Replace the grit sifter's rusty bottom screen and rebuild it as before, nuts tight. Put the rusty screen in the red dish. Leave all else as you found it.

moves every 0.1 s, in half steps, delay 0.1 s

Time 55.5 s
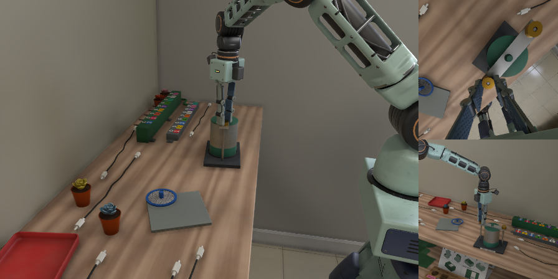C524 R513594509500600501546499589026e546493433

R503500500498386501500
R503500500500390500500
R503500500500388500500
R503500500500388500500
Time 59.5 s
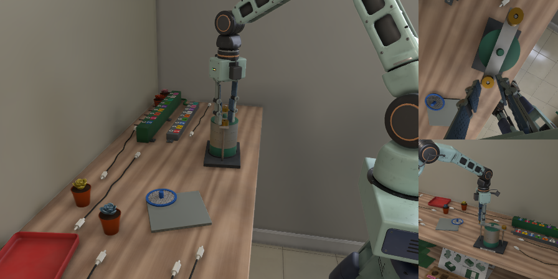C524 R514594509500600500591500541037e576486459

R500500500500612500500
R500500500499612498500
R500500500499612498500
R500500500502610499500
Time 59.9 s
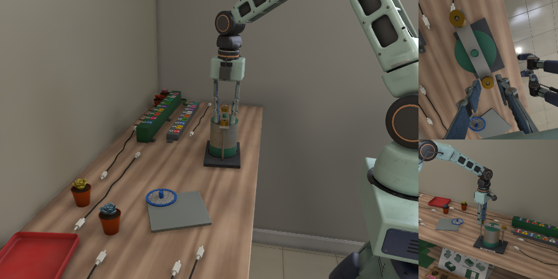C524 R514594509500600500591500459037e572486455

R500500500502610499500
R499500498500612500500
R500502500499612498500
R500500500499612498500
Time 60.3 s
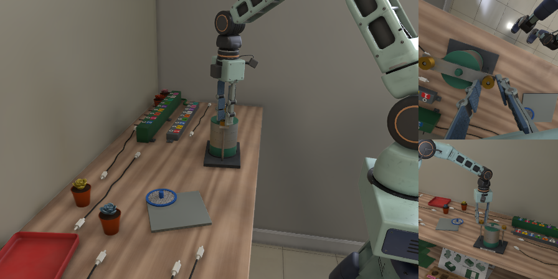C524 R514594509500600500531500405037e568485451

R500500500500612500500
R500500500502612499500
R500500500502610499500
R498500501500610500500
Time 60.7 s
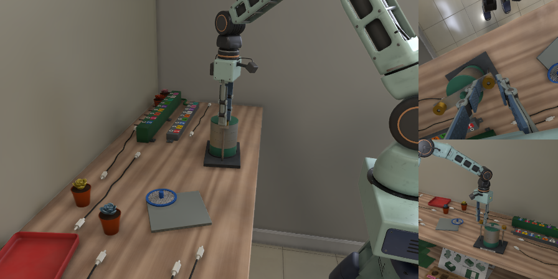C524 R514594509500600501449500414037e564486447

R500500500500610500500
R500500500499610498500
R500500500499608498500
R500500500500610500500
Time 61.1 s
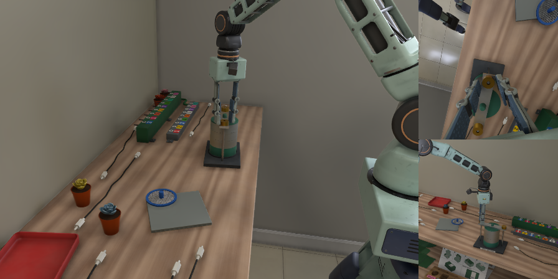C524 R514594509500600500402500479037e559487444

R500500500500612500500
R500500500500612500500
R500502500502612499500
R500502500500610497500
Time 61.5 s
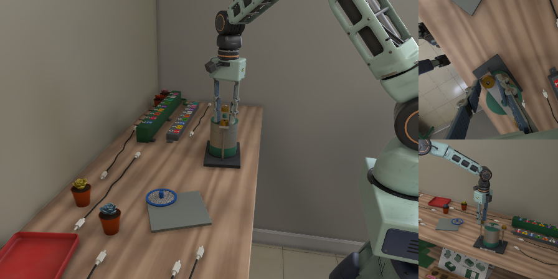C524 R514594509500600500419500559037e555489439

R500500500499610498500
R500500500500610500500
R500500500500610500500
R500500500500610500500
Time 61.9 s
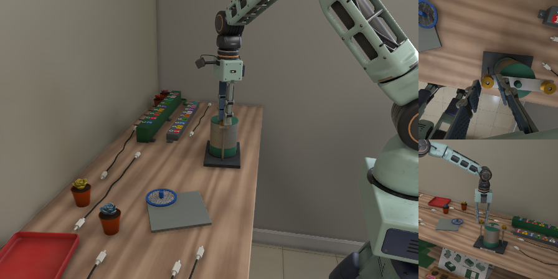C524 R514594509500600500489500599037e549491436

R500500500502612499500
R500500500502610499500e468524477
R500500500499602498500
R498500501500566500500
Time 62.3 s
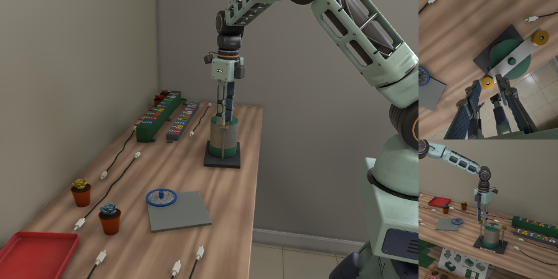C524 R514594509500600500566500575037e543496431

hold
R503502500500504500500
R501502502500500500481
R500500500
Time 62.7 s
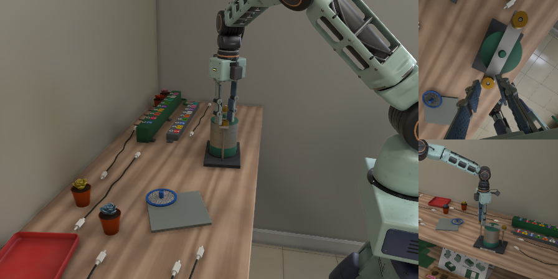C524 R514594509500600500580500560037e543496431

hold
hold
hold
hold
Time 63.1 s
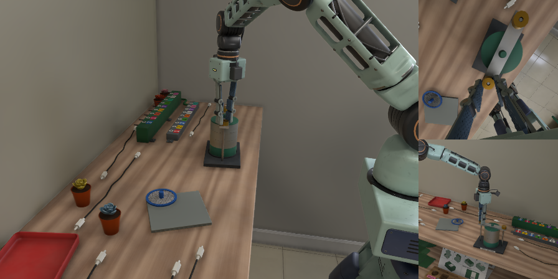C524 R513594509500600500579500561026e543496431

R503500500500492500500
R503500500500454500500
R503500500500412500500
R503500500500392500500
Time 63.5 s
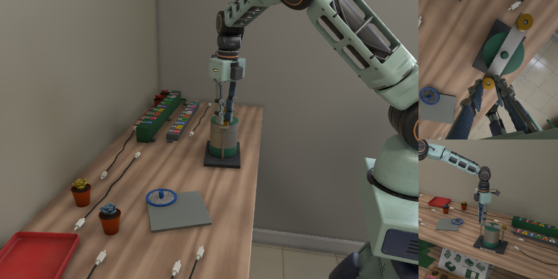C524 R513594509500600500563500578026e545494432

R503500500500388500490
R503500500500386500500
R503500500500388500500
R504500502500388500500
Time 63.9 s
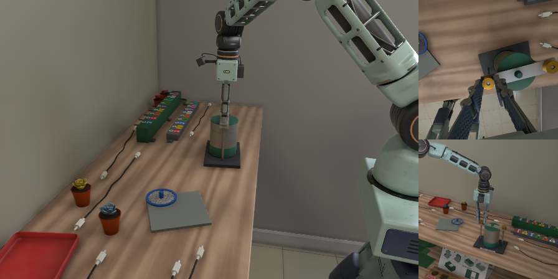C524 R513594509500600500485500599026e551491436

R504500502500388500500
R503500503500388500500
R503500503500386500500
R503498503498388501500
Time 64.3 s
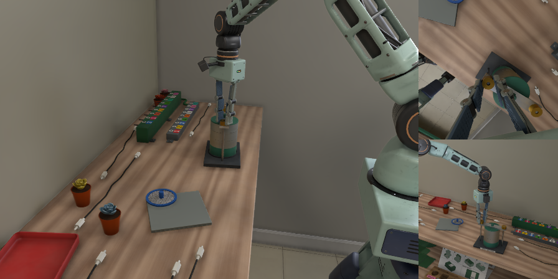C524 R513594509500600500417500555026e556488441

R503498503498386501500
R503498503501388502500
R501498502501388502500
R500498503501386502500
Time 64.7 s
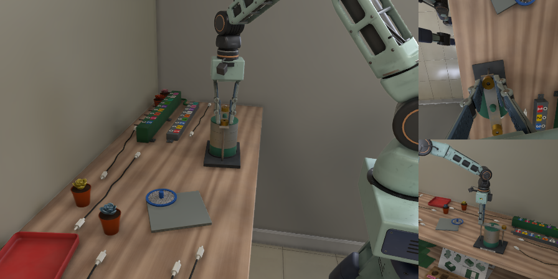C524 R514594509500600500403500475026e561487445

R500498503498388501500
R500498503498388501500
R500498503500388503500
R500498503500386503500
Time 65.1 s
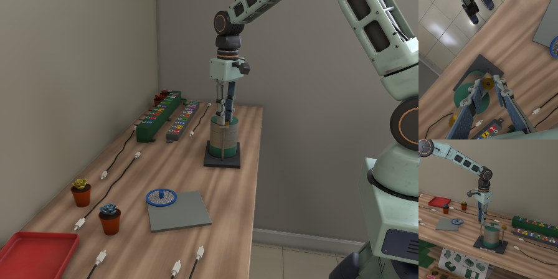C524 R514594509501600500454501411026e565486449

R498498501498390501500
R498498501498390501500
R498498501498390501500
R500498500498388501500
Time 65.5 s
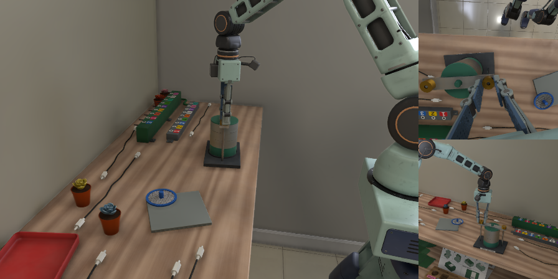C524 R514594509501600501535500406026e569486453

R500498500498388501500
R499498498498388501500
R499498498498386501500
R499498498498388501500
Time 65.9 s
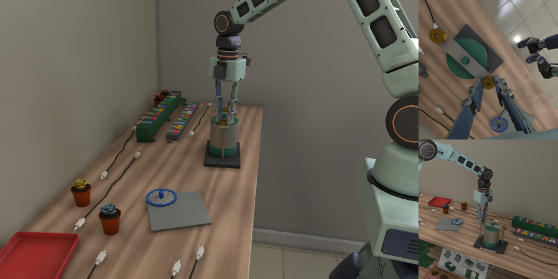C524 R514594509500600501593500464026e573486457

R502498499498390501500
R502498499498390501500e514502514
R502498499498398501500
R502498499498436501500
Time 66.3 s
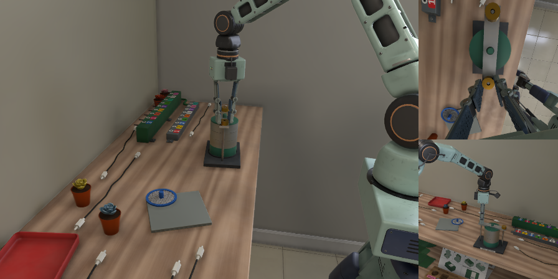C524 R513594509500600501590499544026e576487460

R502498499498476501500
hold
hold
R502498499500502500511
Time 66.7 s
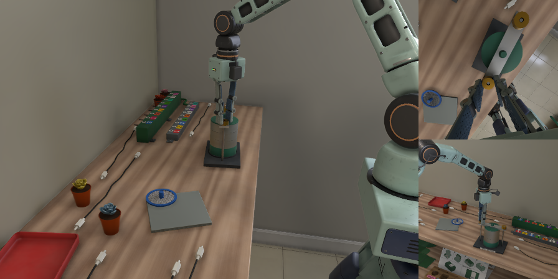C524 R513594509500600500579499561026e577487461

hold
hold
hold
R500500500498508501500
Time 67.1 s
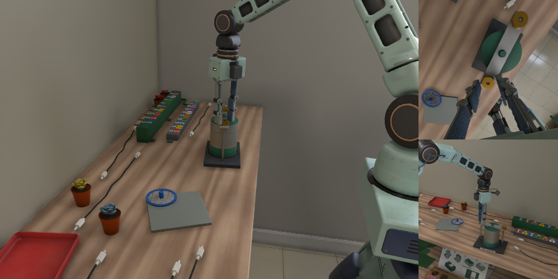C524 R514593509500600501579499561037e577487461

R500500500500546500500
R500500500500588500500
R499500498500608500500
R500500500500610500500
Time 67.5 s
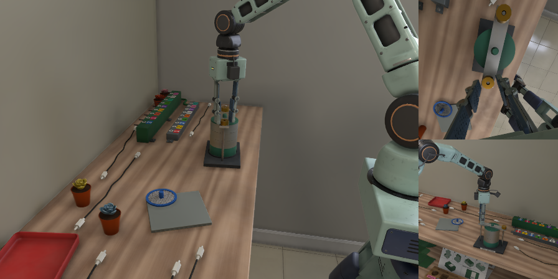C524 R514593509500600500598500521037e575486458

R500500500499612498500
R500500500499614498500
R500500500502610499500
R500500500502612499500
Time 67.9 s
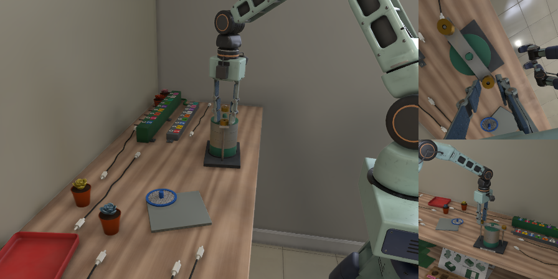C524 R514593509500600500581500441037e571485454

R500500500500612500500
R500502500499612498500
R500500500499612498500
R500500500500610500500
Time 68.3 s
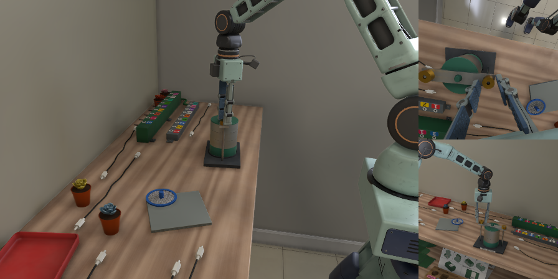C524 R514594509500600500510500401037e567486450

R500500500502610499500
R500500500499610498500
R500500500499612498500
R501500502500612500500
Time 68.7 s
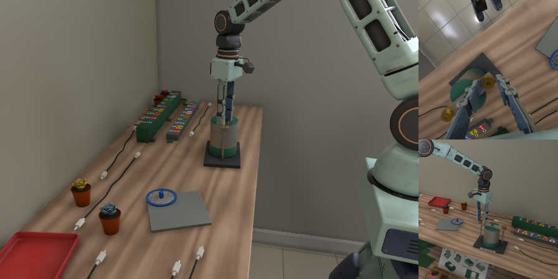C524 R514593509500600500433500426037e563486447

R500500500502610499500
R500500500502610499500
R499502498500612500500
R500502500500610500500
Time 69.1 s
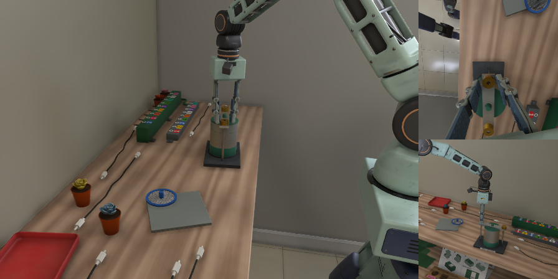C524 R514593509500600501400500501037e558487442

R500500500499610498500
R498500501500612500500
R500500500500610500500
R500500500500610500500
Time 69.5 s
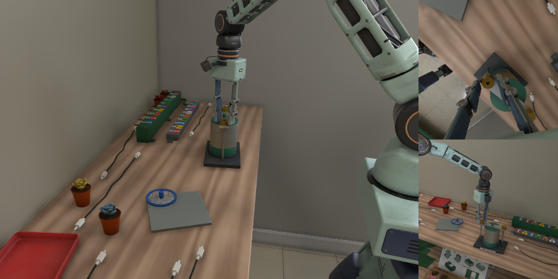C524 R514594509500600500433500574037e554489439

R500500500499612498500
R500500500499612498500
R500500500502612499500e469518476
R500500500502612499500
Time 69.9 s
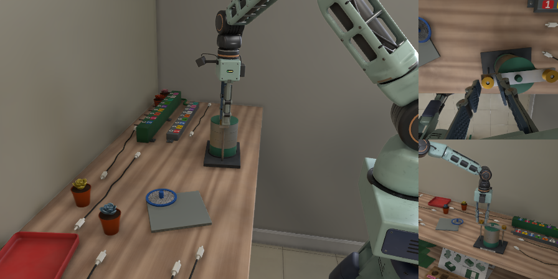C524 R514593509500600500510500599037e548492434

R500500500500610500500
R501500502500604500500
R500502500499564498500
R499502498499522498500
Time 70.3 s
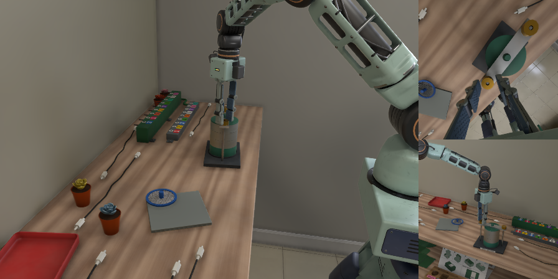C524 R514593509500600500577500564037e543496431

hold
R501500502500500500481
R500500500
hold
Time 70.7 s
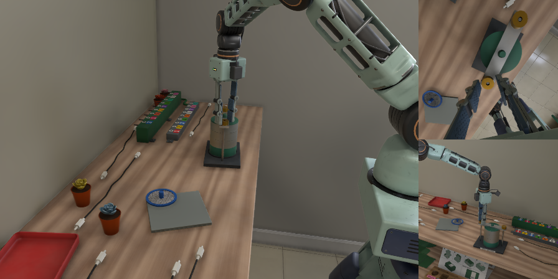C524 R514594509500600500580500560033e543496431

hold
hold
hold
R501498502500492500500
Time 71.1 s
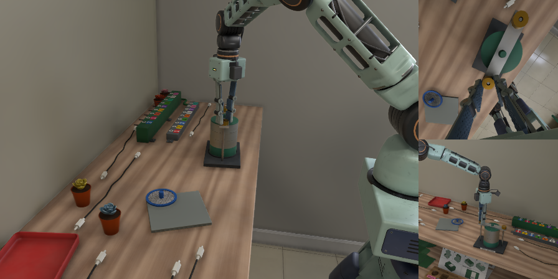C524 R513594509500600500580500560026e543496431

R501500502500452500500
R501500502501412502500
R503500500501392502500
R503500500500388500500
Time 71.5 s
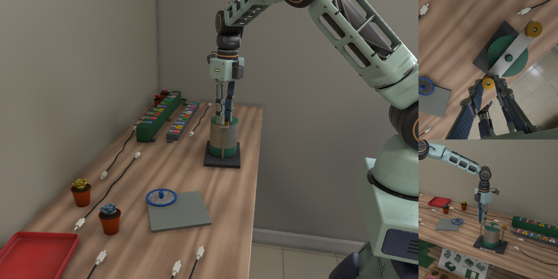C524 R513594509500600500546500589026e547493434

R501498502500388500500
R501498502500386500500
R501498502500388500500
R503498503498388501500
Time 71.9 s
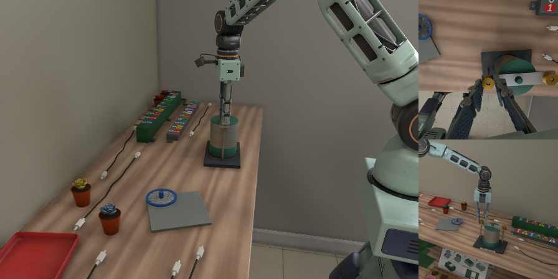C524 R513594509500600500465500594026e552490438

R503498503498386501500
R503498503501388502500
R503498503501388502500
R503498503498388501500
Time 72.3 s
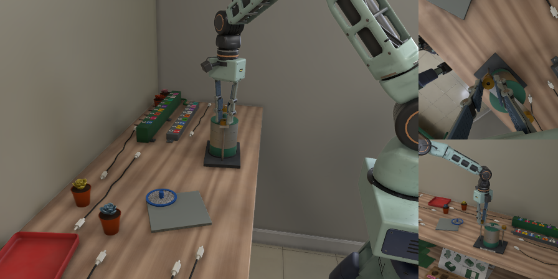C524 R513594509500600500407500537026e558487442

R501498502498388501500
R500498503501386502500
R500498503501388502500
R500498503500388503500
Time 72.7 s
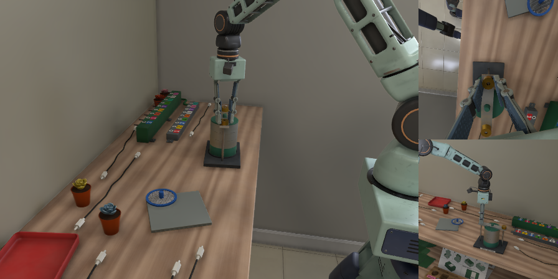C524 R514594509500600500411501455026e562486446

R500498503500390503500
R500498503500390503500
R498498501498390501500
R498498501498390501500
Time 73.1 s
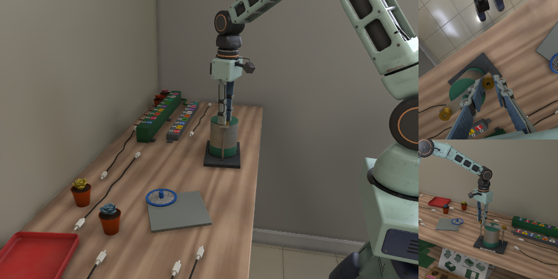C524 R514594509500600500473500404026e566486450

R498498501500388503500
R500498500500388503500
R500498500498388501500
R500496500500390500500e513500513
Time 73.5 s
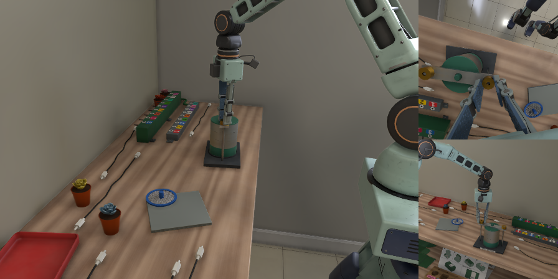C524 R514593509500600500554500416026e571486454

R500496500500388500500
R500494500498390501500
R500494500498388501500
R500492500501388502500
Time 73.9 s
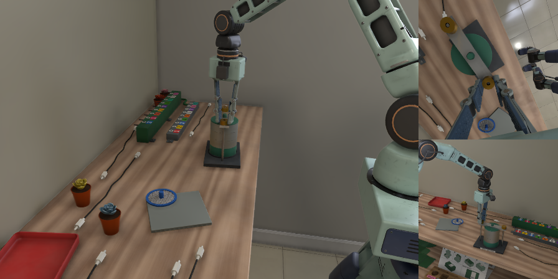C524 R514593509500600500599500484026e574486457

R502492499501388502500
R502490499498398501500
R502490499498436501500
R502490499498478501500
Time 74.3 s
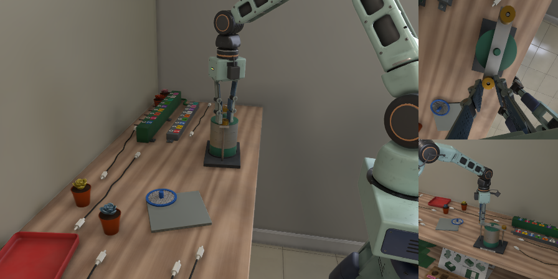C524 R513593509500600500582500557026e577487461

hold
hold
R502490499500500500511
hold
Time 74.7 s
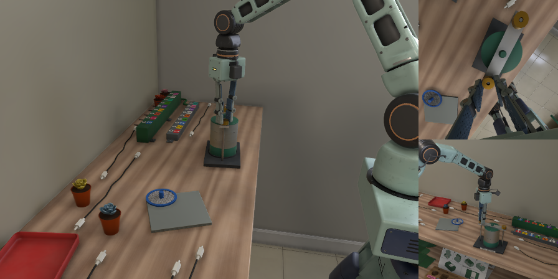C524 R513593509500600500579500561026e577487461

hold
R502502499
R500506500500508500500
R502504499500548500500
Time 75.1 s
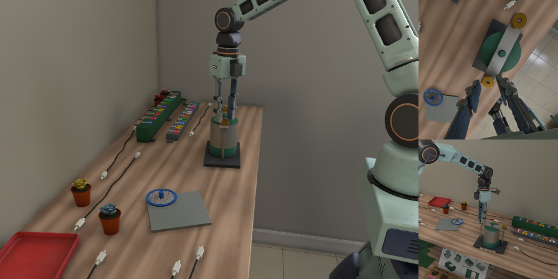C524 R514592509500600500580500561037e578486461

R502500499500588500500
R499500498500608500500
R498502501500612497500
R500502500500612497500
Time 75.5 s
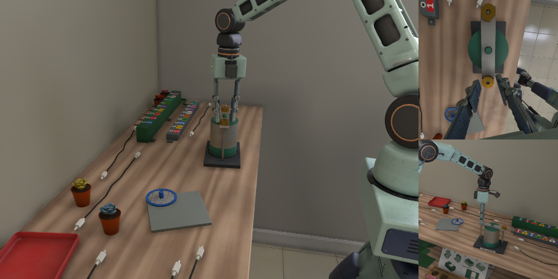C524 R514592509500600500600500500037e574486457

R500500500500610500500
R500498500500610500500
R500500500500610500500
R500502500500610497500
